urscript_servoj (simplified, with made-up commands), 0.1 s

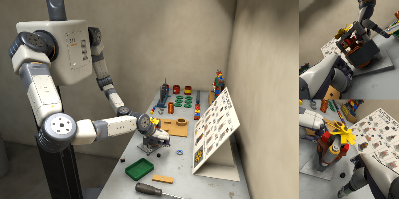R joints 42 34 -76 93 39 -41 19, 515 -55 44, 2 3 -100, 70 71 4, 71, tips 16 -12 123, 15 105 124, 6 43 74, -10 40 66, -22 39 59. L joints -5 26 -48 96 -74 -37 99, 462 92 19, 62 -11 -78, -77 13 -63, 0, tips 21 -44 81, 19 -47 124, 6 -44 75, -10 -40 66, -22 -39 59. Torso joints 905. Base. Camera 668 -846 644, -22 89 -39, 97 24 -1
right: servoj([0.7410, 0.5930, -1.3215, 1.6163, 0.6759, -0.7069, 0.3295])
right: rq_move(66)
right: set_thumb([0.016, -0.012, 0.123])
right: set_index([0.015, 0.105, 0.124])
right: set_middle([0.006, 0.043, 0.074])
right: set_ring([-0.010, 0.040, 0.066])
right: set_little([-0.022, 0.039, 0.059])
left: servoj([-0.0804, 0.4550, -0.8348, 1.6758, -1.2962, -0.6373, 1.7276])
left: rq_move(255)
left: set_thumb([0.021, -0.044, 0.081])
left: set_index([0.019, -0.047, 0.124])
left: set_middle([0.006, -0.044, 0.075])
left: set_ring([-0.010, -0.040, 0.066])
left: set_little([-0.022, -0.039, 0.059])
set_torso([0.905])
set_base([0.000, 0.000, 0.0000])

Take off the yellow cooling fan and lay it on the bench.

right: servoj([0.7502, 0.5965, -1.3181, 1.6300, 0.6850, -0.7226, 0.3309])
right: rq_move(78)
right: set_thumb([0.016, -0.007, 0.124])
right: set_index([0.015, 0.100, 0.125])
right: set_ring([-0.010, 0.040, 0.065])
left: servoj([-0.0748, 0.4494, -0.8384, 1.6481, -1.2938, -0.6298, 1.7316])
left: set_index([0.019, -0.036, 0.119])
left: set_little([-0.022, -0.039, 0.060])
set_base([0.000, 0.000, 0.0002])
